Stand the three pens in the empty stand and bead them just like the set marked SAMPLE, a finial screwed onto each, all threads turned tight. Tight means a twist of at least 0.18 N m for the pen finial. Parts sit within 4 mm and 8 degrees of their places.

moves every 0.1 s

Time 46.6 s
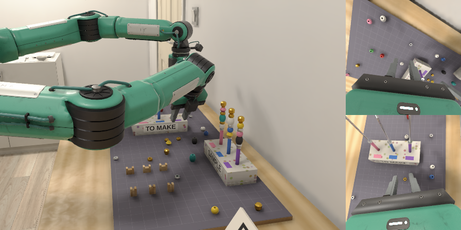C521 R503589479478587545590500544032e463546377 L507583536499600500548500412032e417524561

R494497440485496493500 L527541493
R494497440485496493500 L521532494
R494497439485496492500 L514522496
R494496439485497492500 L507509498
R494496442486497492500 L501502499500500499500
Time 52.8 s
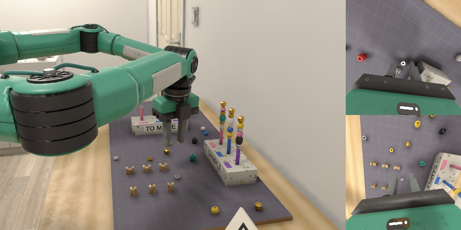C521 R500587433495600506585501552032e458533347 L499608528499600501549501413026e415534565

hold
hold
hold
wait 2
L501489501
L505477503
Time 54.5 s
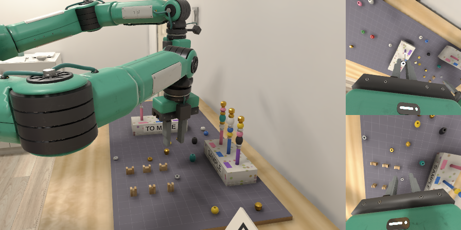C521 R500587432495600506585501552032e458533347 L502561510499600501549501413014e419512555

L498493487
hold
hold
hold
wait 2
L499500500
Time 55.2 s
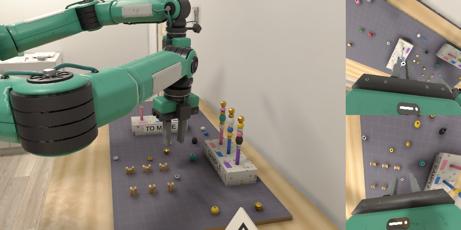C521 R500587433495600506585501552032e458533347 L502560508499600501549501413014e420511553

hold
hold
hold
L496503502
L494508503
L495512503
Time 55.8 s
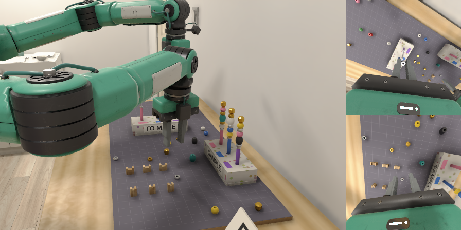C521 R500587432495600506585501552032e458533347 L501562508499600501549501413014e419512554

L497513501
L499514500
L499517500
L500526499
L501533498
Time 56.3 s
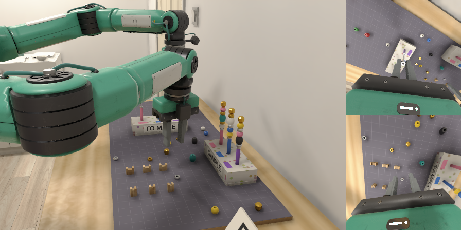C521 R500587433495600506585501552032e458533347 L500572509499600501549501413014e420517556

L502532497
L501524498
L500515499
L499508499
L499504500
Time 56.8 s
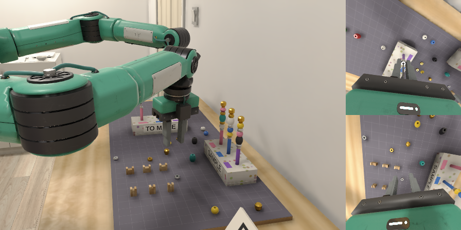C521 R500587433495600506585501552032e458533347 L501584508499600501549501413014e421523555

L499502500
hold
hold
hold
L499499500499500500518
hold
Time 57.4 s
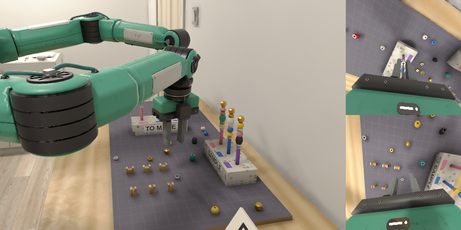C521 R500587433495600506585501552032e458533347 L501585508499600500549501413022e421524556

hold
hold
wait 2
L495495498
L489489494500499500500
L487483488500498500500
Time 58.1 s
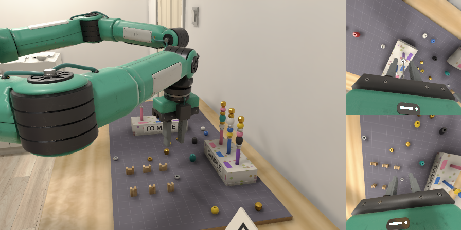C521 R500587433495600506585501552032e458533347 L500583507499600500549500413032e420523556

L491479481500498500500e502486492
L501486475500497500500e510490481
L514501469500496500500
L522517466500496500500
L525527465500495500500
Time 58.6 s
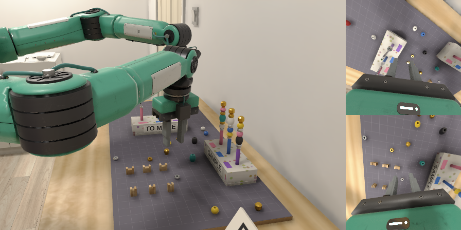C521 R500587432495600506586501552032e458533347 L503581493499600500554500416032e426521546

L525533466500495500500
R498499500 L524534466500495499500
L521530471500496499500
L515522479500497499500
L509513487
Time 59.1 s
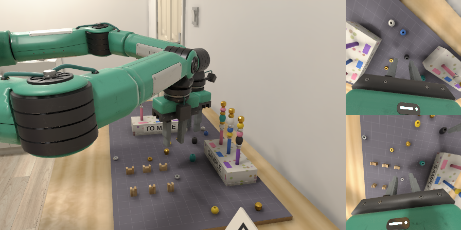C521 R500587432495600507585501552032e458533347 L515597477499600500561501421032e435531525

L503505495
hold
hold
hold
hold
L499506500
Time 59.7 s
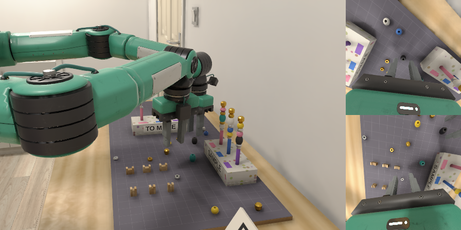C521 R500587432495600507585501552032e458533347 L516599475500600500561500421032e436532523

L499514501
L499517501501500500500
L499514501
L499510500
L499505501
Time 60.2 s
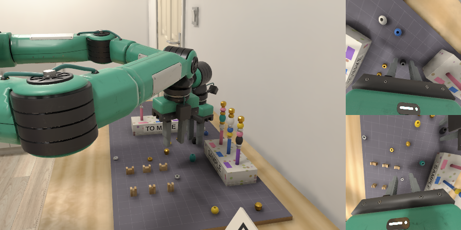C521 R500587432495600507585501552032e458533347 L517606475500600501561501421032e436536521

L498502501
L498501501
hold
L499500500500500500482
hold
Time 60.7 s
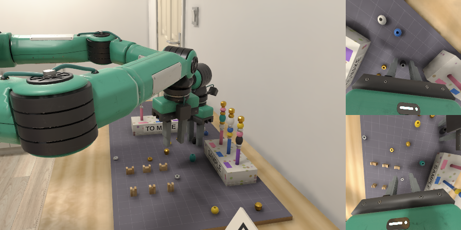C521 R500587432495600506585501552032e458533347 L517607475500600501561501421026e436537521

hold
hold
hold
L498499501500500500496
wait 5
L498498501
hold
hold
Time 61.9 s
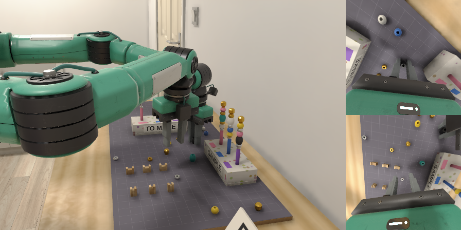C521 R500587432495600507585501552032e458533347 L516607476499600501561501421018e436537521

hold
L497491503
L495482505
L493469510
L490459514
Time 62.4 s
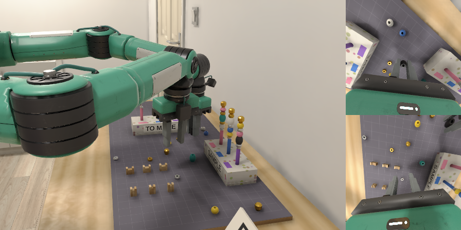C521 R500587432495600507585501552032e458533347 L515600478500600501561501421018e435533525

L488454518
L488456520
L488457523
L487458525
L487461529e486479522
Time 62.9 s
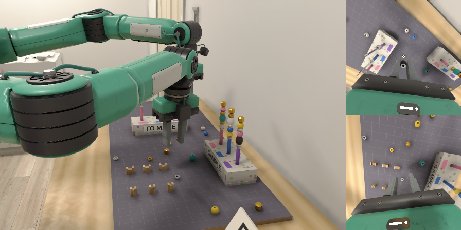C521 R500587432495600507585501552032e458533347 L509575490500600501561501421018e430520538

L486464531
L484467534
L484472534
L487480528
L491487518
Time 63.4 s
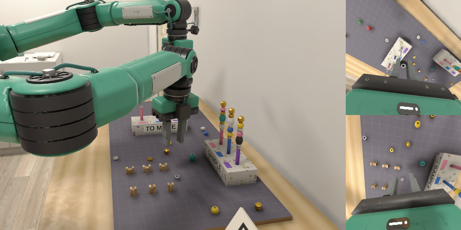C521 R499587433495600506585501552032e458533347 L502561507500600501561501421018e421512551

L495493509500500500500
hold
hold
L499499499
hold
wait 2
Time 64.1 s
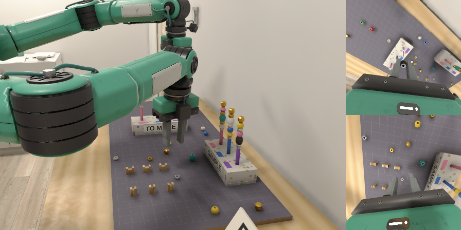C521 R500587433495600506585501552032e458533347 L501560508499600501561501421018e420511553

L499499499
hold
hold
hold
L499505501
L499512502
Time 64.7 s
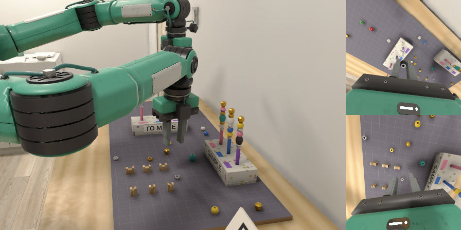C521 R500587433495600506585501552032e458533347 L501560508500600501561501421018e420512553

L499517502
L499519501
L499525499
L499531499
L499530500
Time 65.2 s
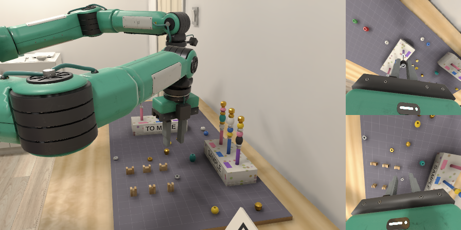C521 R500587432495600506585501552032e458533347 L501574508499600501561501421018e421518555

L499525500
L499516499
L498509499
L498504500
L499502501
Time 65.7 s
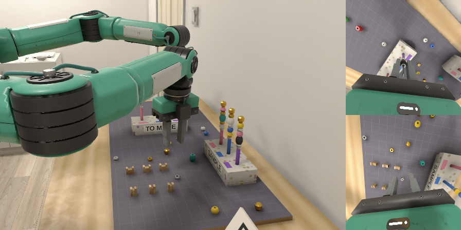C521 R500587432495600506585501552032e458533347 L501582508499600501561501421018e421522555

hold
hold
L499499499
hold
L499499500500500500514
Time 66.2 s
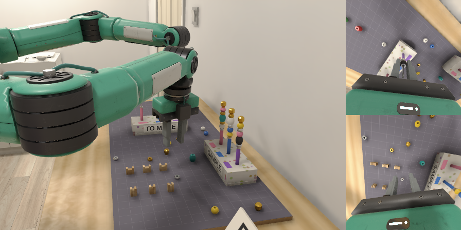C521 R500587432495600506585501552032e458533347 L501583508499600501561501421019e421522555

R496501503500499500500
R491504506499498499500
R483509512498496498500
R475514519497493498500
R471517523497491498500 L504498504500499499500
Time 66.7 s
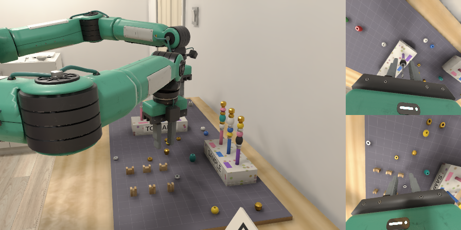C521 R493591437497600504582500557032e459534350 L501583508499600501561501421032e421522555

R470518523497491498500 L513497511500498499500e506499491
R475515518497493498500 L524499519501495498500
R483510512498496498500 L532503524503492497500
R491504506 L532512516504490496500
R496501502 L529519498504490496500
